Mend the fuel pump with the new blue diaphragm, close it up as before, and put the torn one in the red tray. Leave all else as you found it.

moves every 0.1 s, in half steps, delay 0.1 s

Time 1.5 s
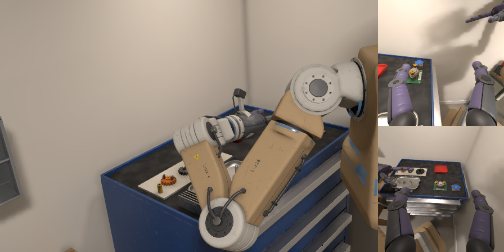C523 R610578519437550559568500573126t500426646i500574647e699508475 L548609513580507559559477423126t500575646i500426647e507626423

hold
L508494500506502500500t500495500i500506500
L508490502514506503500t500488500i500512500
R500498498 L512486505526510503500t500488500i500512500
L518484507536514504500t500490500i500511500
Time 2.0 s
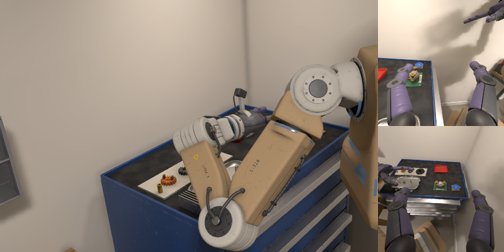C523 R611578519437550559568500573126t500426646i500574647e699508475 L549608514582504557557483420115t500566646i500435647e507626425

L524480511550516504500t500493500i500511500
L527476513560518507500t500495500i500511500
L530476511566520507500t500495500i500511500
L530476511570520507500t500494500i500511500
L528478511574518505500t500493500i500511500
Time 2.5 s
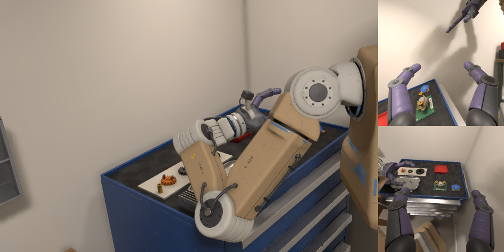C523 R611578519437550559568500573126t500426646i500574647e699508475 L556602517590483539543528414088t500556646i500451647e506629434

L526482509574516505500t500492500i500511500
L526484507576516503500t500492500i500512500
L526486507576514503500t500492500i500512500
L526490507578514502500t500492500i500512500
L524494505576514501500t500492500i500510500
